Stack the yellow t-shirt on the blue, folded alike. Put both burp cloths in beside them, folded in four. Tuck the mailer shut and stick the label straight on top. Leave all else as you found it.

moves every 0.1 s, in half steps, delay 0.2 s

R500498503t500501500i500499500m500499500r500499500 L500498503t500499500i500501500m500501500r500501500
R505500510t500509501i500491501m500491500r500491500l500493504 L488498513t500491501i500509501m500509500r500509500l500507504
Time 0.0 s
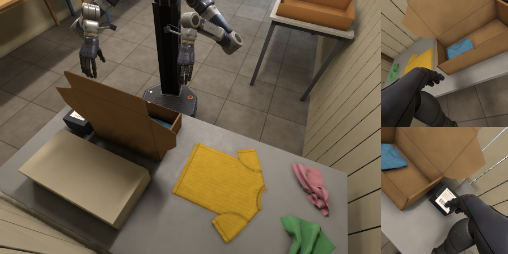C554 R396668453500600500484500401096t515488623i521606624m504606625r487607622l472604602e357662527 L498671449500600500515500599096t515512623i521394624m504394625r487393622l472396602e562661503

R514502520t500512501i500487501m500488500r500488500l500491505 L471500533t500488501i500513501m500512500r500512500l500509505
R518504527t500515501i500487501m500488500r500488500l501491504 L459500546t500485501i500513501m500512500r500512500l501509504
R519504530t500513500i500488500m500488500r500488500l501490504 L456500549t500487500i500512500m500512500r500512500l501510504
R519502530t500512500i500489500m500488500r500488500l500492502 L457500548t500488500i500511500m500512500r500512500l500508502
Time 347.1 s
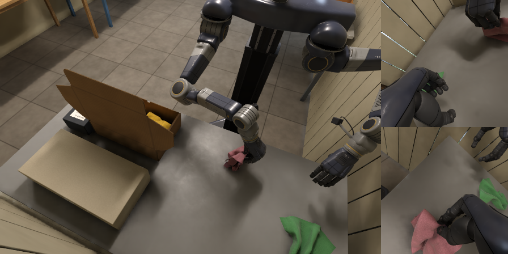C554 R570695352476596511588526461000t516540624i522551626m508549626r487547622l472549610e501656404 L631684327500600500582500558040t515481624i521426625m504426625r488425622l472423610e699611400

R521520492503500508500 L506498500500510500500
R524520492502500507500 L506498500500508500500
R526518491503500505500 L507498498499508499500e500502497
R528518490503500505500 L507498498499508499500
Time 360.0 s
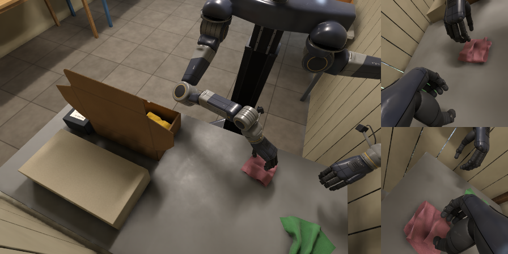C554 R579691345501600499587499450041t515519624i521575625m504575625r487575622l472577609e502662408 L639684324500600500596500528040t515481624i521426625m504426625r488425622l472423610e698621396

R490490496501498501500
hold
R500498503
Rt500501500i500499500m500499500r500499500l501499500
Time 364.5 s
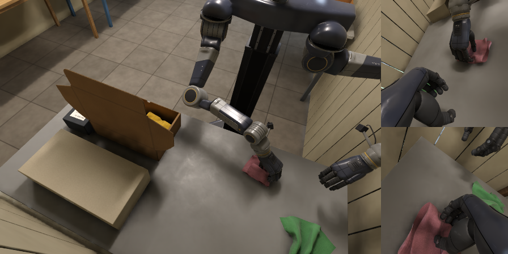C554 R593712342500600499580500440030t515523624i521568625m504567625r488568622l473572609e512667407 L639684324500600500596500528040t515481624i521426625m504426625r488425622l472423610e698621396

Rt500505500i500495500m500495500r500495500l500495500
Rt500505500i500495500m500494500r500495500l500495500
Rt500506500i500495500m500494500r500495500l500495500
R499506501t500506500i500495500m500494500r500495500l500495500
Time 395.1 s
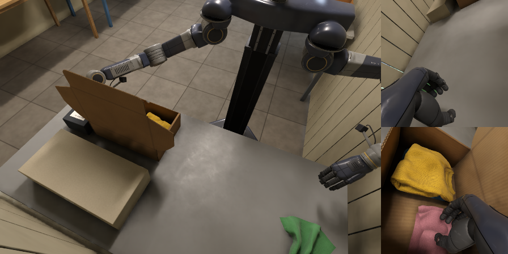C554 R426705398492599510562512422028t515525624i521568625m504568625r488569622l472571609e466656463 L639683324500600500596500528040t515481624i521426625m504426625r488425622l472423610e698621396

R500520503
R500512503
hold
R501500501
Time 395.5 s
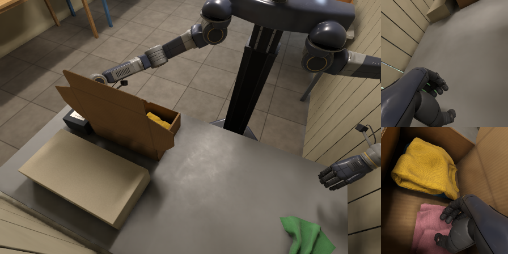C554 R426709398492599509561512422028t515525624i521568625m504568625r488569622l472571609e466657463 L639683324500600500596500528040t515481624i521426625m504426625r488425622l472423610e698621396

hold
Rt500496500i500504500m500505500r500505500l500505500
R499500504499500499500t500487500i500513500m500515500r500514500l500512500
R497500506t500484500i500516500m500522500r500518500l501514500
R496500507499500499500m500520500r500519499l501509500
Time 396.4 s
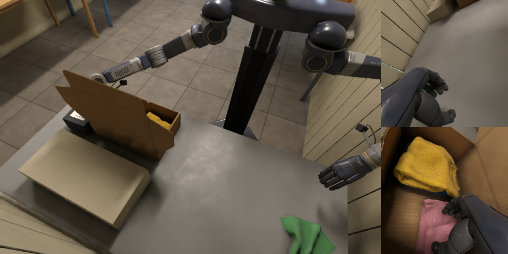C554 R425710399494600508561510422065t515509624i521585625m504593624r487594621l473586609e466657463 L639683324500600500596500528040t515481624i521426625m504426625r488425622l472423610e698621396

R496500507t500502500i500499500m500503501r500498501l500498500
R496500507499500499500t501507500i500497500m500498501r500490501
R496500507499500499500t501511500i500495500m500495501r500490501
R496500507499500499500t501512499i500494500m500494500
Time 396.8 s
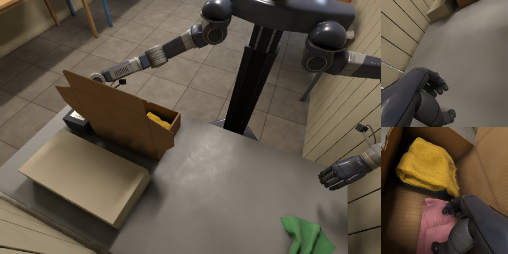C554 R424710400495600506562507422063t515511624i521584625m504595625r487591621l473585609e466657463 L639683324500600500596500528040t515481624i521426625m504426625r488425622l472423610e698621396

R496500507499500499500t500507499i500495500m500495500r500494500l500498500
Ri500496500m500495500r500494500l500495500
R500498503m500496500r500494500l500495500
Rt499499501m500497500r500495500l500496500
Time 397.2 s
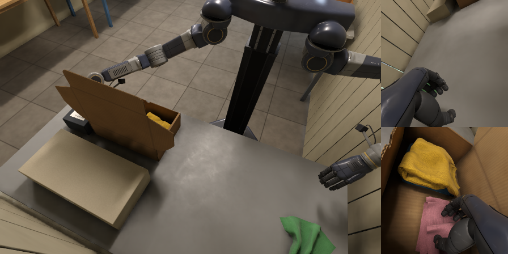C554 R424710401496600505562506422045t516522623i521577625m504587625r487580622l473581609e466657463 L639683324500600500596500528040t515481624i521426625m504426625r488425622l472423610e698621396

Ri500499500m500498500r500496500l500497500
Rm500498500r500497500
Ri500499500m500498500r500497500l500498500
Ri500499500l500498500
Ri500499500m500499500r500498500l500498500
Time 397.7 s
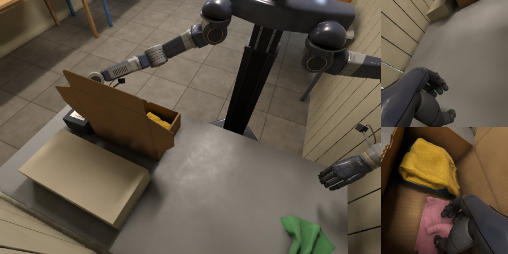C554 R424710401496600505562506422043t515521625i521575625m504583625r487574622l473576609e466657463 L639683324500600500596500528040t515481624i521426625m504426625r488425622l472423610e698621396

Ri500499500m500499500
R501498501l500499500
R501484501t500499500i500501500m500499500r500501500l500501500
R503468500t500496500i500503500m500498500r500504500l500504500
R504458501t500494500i500504500m500498500r500506500l500506500
R504458501i500504500m500498500l500505500e492484509
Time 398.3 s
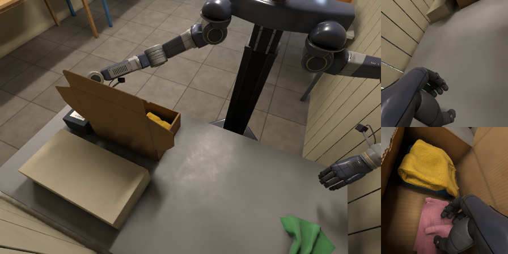C554 R424705401496600505562506422045t515519625i521576625m504581625r487576622l472578609e466656464 L638683324500600500596500528040t515481624i521426625m504426625r488425622l472423610e698621396

R504464501499512499500t500497500i500502500
R503470505497526497500
R502470507496532499500
R502470507497534500500
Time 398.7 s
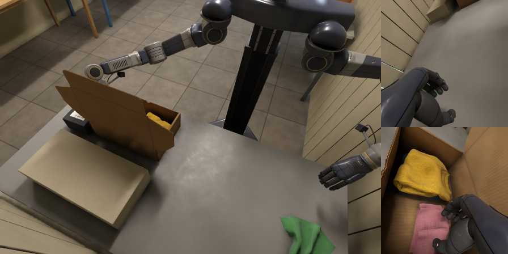C554 R424698401497600504554505416049t515515625i521579625m504580625r487580622l472582609e466655468 L639684324500600500596500528040t515481624i521426625m504426625r488425622l472423610e698621396

R502470507497534500500
R503472505497534497500
R502472507497534497500
R502470507496532499500
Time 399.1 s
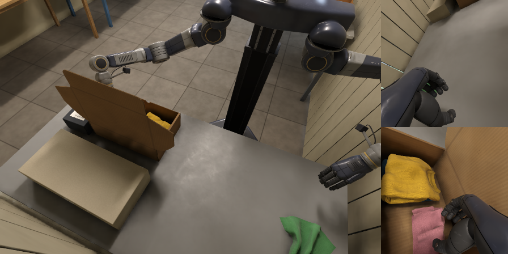C554 R425692402499600502530503405049t515515625i521579625m504580625r487580622l472582609e469659474 L639683324500600500596500528040t515481624i521426625m504426625r488425622l472423610e698621396

R502470507496532499500e511508523
R505472507499532499500e510504522
R503482505499520499500
hold
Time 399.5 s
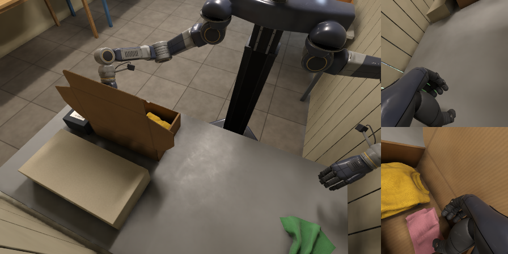C554 R425685403500600500504500400049t515515625i521579625m504580625r487580622l472582609e472661479 L639683324500600500596500528040t515481624i521426625m504426625r488425622l472423610e698621396

hold
R500500500500500500500
hold
R503494503t500504500i500497500m500497500r500497500l500497500 Lr500501500l500501500
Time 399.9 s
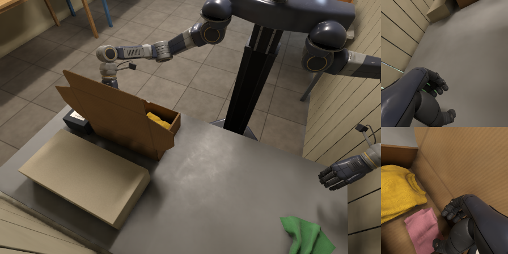C554 R425685403501600500503500400049t515515625i521579625m504580625r487580622l472582609e472661479 L638684324500600500596500528040t515481624i521426625m504426625r488425622l472423610e698621396

R511464512501504501500t500505500i500495500m500495500r500495500l500496500 L500500497t500496500i500502500m500501500
R520428523501510501500i500495500m500495500r500495500l500496500 L498500493t500499500i500501500
R526410528500512500500t501507499m500498500l500497500 L497500492t500496500i500502500m500502500
R530412527500510500500t500501500m500498500e490474520 L498498490t500501500i500500501m500501500
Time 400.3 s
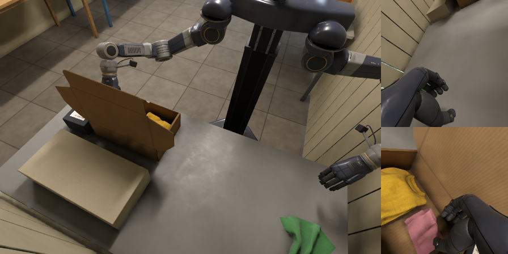C554 R427677406500600500499500400041t515519625i521575625m504575625r487575622l472578609e471660481 L638684323500600500596500528037t515479624i521427625m504426625r488426622l472424610e698621395

R553444504500504500500e496488513 L498498490i500499500
R581478476500496500500e506508500 L497500492499498499500i500499500m500499500
R594492464500494500500e508518488 L495500493
R596494462500494500500e505516486 L497500495500496500500
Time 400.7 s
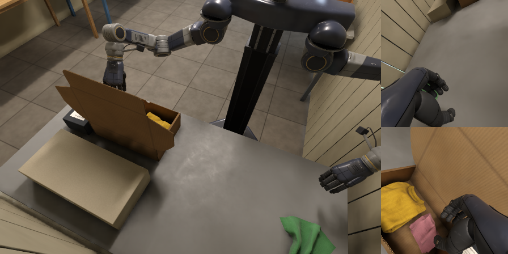C554 R442664405499600500496500400038t515520625i521574625m504573625r487574622l472576609e471658484 L637684320500600500596500529038t515480624i521426625m504427625r488426622l472424610e697621393

R596494462499494499500e502512480 L498498493
R597494464500492497500e499508477 L498498493500496500500
R594494464501492499500 L497498495
R594494464500494500500 L495500493500498500500
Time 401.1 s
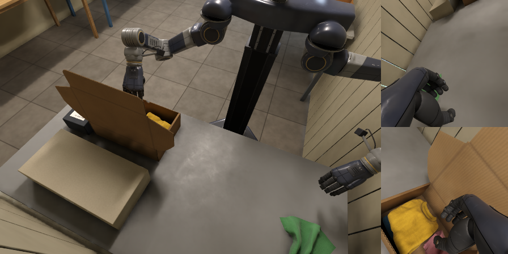C554 R463663396499600500501500400038t515520625i521574625m504573625r487574622l472576609e472661480 L637684318500600500595500532038t515480624i521426625m504426625r488426622l472424610e697621392

R597492464499494499500 L497500492500496500500
R594492464499494499500 L498498493
R594494464500492500500e485488451 L497498495500498500500
R594494464500492500500e483482444 L495498493500496500500
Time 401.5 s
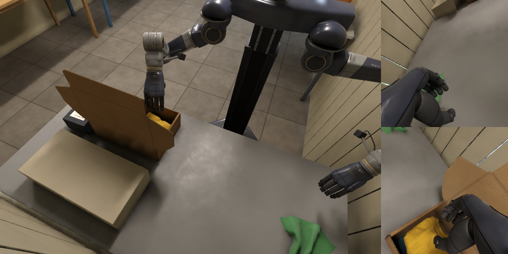C554 R482662389500600500505500400038t515520625i521574625m504573625r487574622l472576609e470662471 L636684317500600500594500533038t515480624i521426625m504426625r488426622l472424610e696621390

R594494464499494499500e485482436 L495500493
R594494464499494499500 L495500493499498499500
R590506457500494500500 L497498492500496500500
R584520449500494500500 L495500490
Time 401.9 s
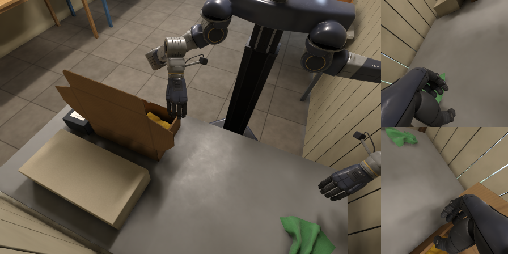C554 R505661379499600500511500401038t515520625i521574625m504573625r487574622l472576609e467657457 L635684314501600500593499536038t515480624i521426625m504426625r488426622l472424610e695621388

R581528446499494499500 L494502489499498501500
R581528446499494499500e520498427 L492502491497498500500
R581526446500494500500e523492424 L492500491499496499500
R581526446500494500500e531494423 L495500490500496500500
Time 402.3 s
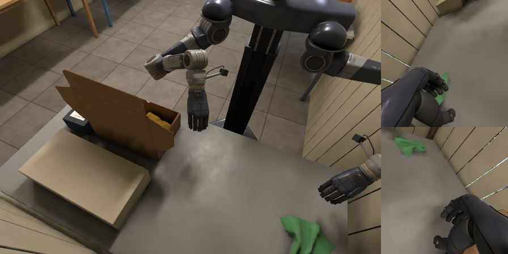C554 R524667366499600501516501401038t515520625i521573625m504573625r487574622l472576609e470656439 L633684311500600500593500538038t515480624i521426625m504426625r488426622l472424610e694622386

R581528446499494499500e537498429 L495500490
R581528446499496499500e542498433 L494502489500498500500
R581526446499496499500e546496434 L492502491500496500500
R579526445497494500500e549494436 L492500491
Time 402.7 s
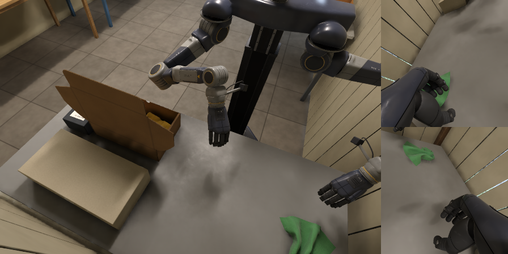C554 R542673354500600501520501402038t515520625i521573625m504573625r487574622l472576609e478655422 L632685308500600500592500540038t515480624i521426625m504426625r488426622l472424610e693622384

R579528445497494500500e553494440 L494500489500498500500
R579526445499494499500e558492444 L494500489499498499500
R579526445499494499500e562492448 L492500491499496499500
R579526445499494499500e565490451 L492500491
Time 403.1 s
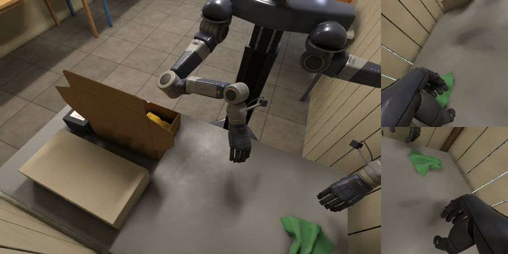C554 R561679341499600501524501403038t515520625i521573625m504573625r487574622l472576609e490653409 L631686306501600500591500542038t515480624i521426625m504426625r488426622l472424610e692622381

R578526446499496499500e568488454 L494502492500498500500
R574524448499496499500e569488459 L494502492500498500500
R546516466 L497500495500498500500
R515504489
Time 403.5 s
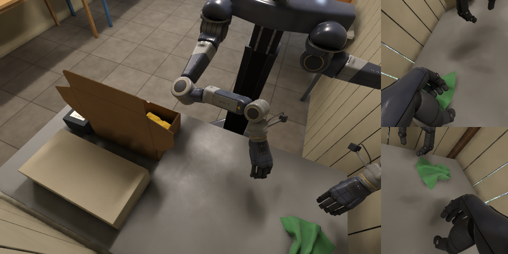C554 R578685329499600501528501404038t515520625i521573625m504573625r487574622l472576609e505650398 L630686303501600500590499544038t515480624i521426625m504426625r488426622l472424610e690622379

L497496503
L496496504
hold
hold
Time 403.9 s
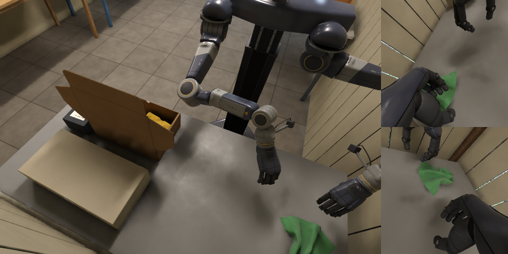C554 R578686328500600500528500404038t515520625i521573625m504573625r487574622l472576609e507650398 L630686303501600500590499544038t515480624i521426625m504426625r488426622l472424610e690622379

hold
R496498502
hold
hold
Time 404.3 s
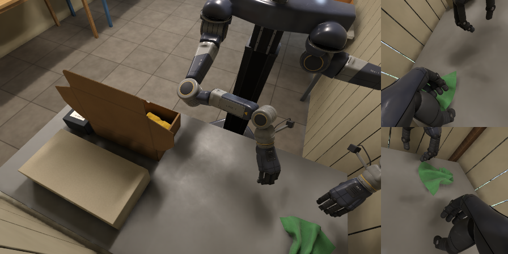C554 R578686328500600500528500404038t515520625i521573625m504573625r487574622l472576609e507650398 L630686303501600500590499544038t515480624i521426625m504426625r488426622l472424610e690622379

hold
hold
B507505500
B518515501
B528524502
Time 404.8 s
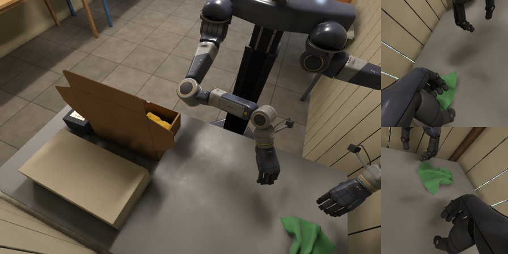C554 R578685328500600500528500404038t515520625i521573625m504573625r487574622l472576609e507650396 L630686302501600500590500544038t515480624i521426625m504426625r488426622l472424610e691622378

B532527502
B529524501
B518515501
hold
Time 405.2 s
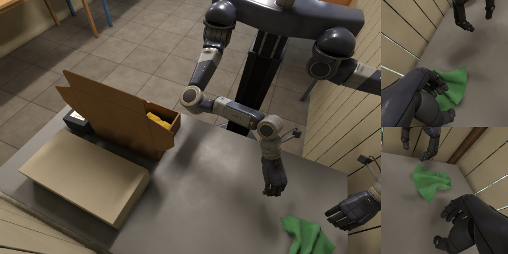C554 R583686312500600501528501404038t515520625i521573625m504573625r487574622l472576609e512650380 L635687287501600500590499544038t515480624i521426625m504426625r488426622l472424610e695622362

hold
hold
R500502500
hold
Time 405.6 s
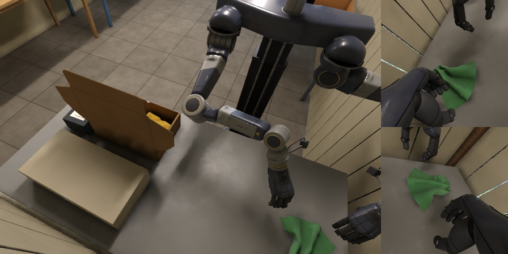C554 R584685311500600500528500404038t515520625i521573625m504573625r487574622l472576609e512651379 L636685286501600499590500544038t515480624i521426625m504426625r488426622l472424610e696621361

hold
hold
hold
hold
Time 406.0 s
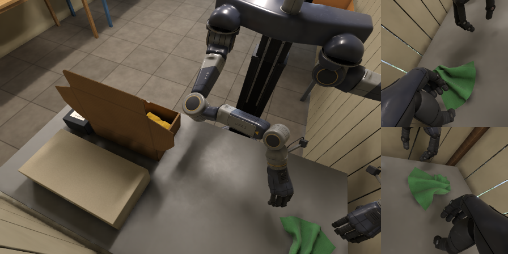C554 R585686309500600501528501404038t515520625i521573625m504573625r487574622l472576609e513650378 L636687284500600500590499544038t515480624i521426625m504426625r488426622l472424610e696622361

hold
R512512484500496500500t500502500i500499500r500498500l500498500 L497512489500508500500i500501500r500502500l500502500
R527522467500492500500t501507499i500496500m500498500 L492522479500516500500t500494499i500504499m500502499
R531526463500492500500t500503500i500498500m500499500r500498500l500498500 L492526476500518500500t500498501i500502500m500502500
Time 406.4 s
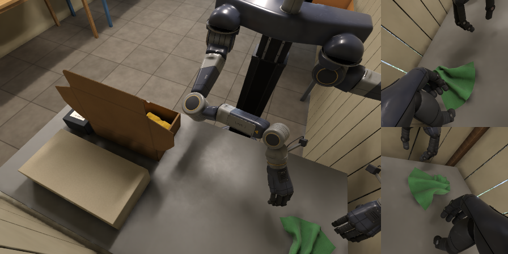C554 R585687308500600500530500405038t515521625i521573625m504573625r487574622l472576609e514650378 L636687283501600500591499542038t515480624i521426625m504426625r488427622l472425610e695623359

R529526464499492499500t500507498i500496499m500497499 L493526478500518500500t500495500i500503500
R529526464499492499500t500498500i500501500m500499500 L493524478500518500500t500501500i500500501
R529526464497492500500i500501500 L490524478500518500500t500501500
R529526464497490500500 L492524476499518501500i500499500
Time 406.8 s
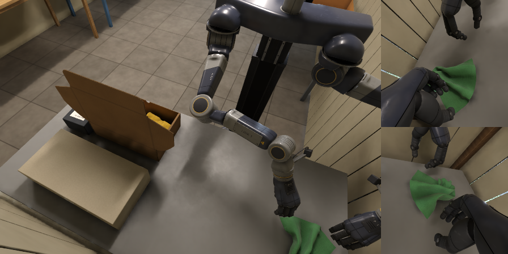C554 R591692300500600501535501406028t515527623i521569625m504571625r487572622l472574609e523649375 L635693278500600500595499531032t515476624i521430625m504428625r488428622l472426610e689629352

R528524463499490499500 L493524478499518501500
R529524464500492500500 L493524478499518499500
R527526467500492500500 L492524479499516499500
R517524481 L494522489500510500500e466506475
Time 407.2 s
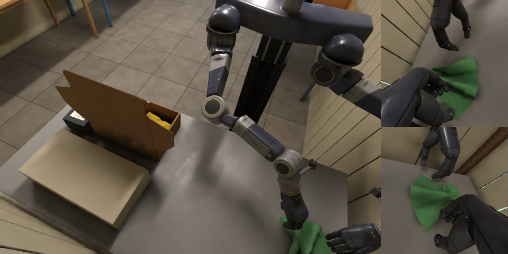C554 R599699290500600501542501409033t515523624i521571625m504571625r487572622l472574609e535647373 L633699272500600500599500515034t515477624i521429626m504428625r488428622l472426610e681634345

R504520496 L496520499
R500518503 L497518503
R499520504 L499520504
R500522503 L499520504
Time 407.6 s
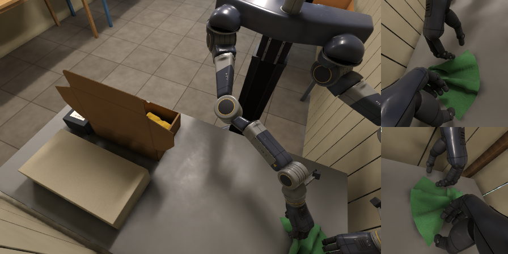C554 R601704287500600501544501410033t515523624i521571625m504571625r487572622l472574609e542646373 L632704270500600500599500511034t515477624i521429626m504428625r488428622l472426610e676636342

R501520501 L497520503
R501518501 L499520501
R500518503 L500518503
R499510504 L499510504
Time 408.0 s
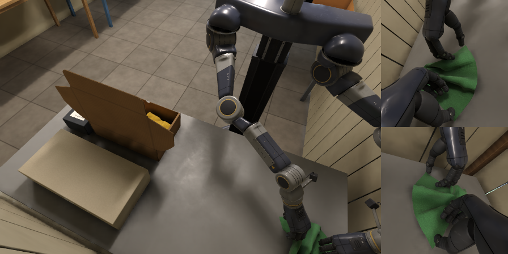C554 R602709287500600501544501410033t515523624i521571625m504571625r487572622l472574609e544648373 L632710270500600500599500511034t515477624i521429626m504428625r488428622l472426610e675639342

R499502504
hold
hold
hold
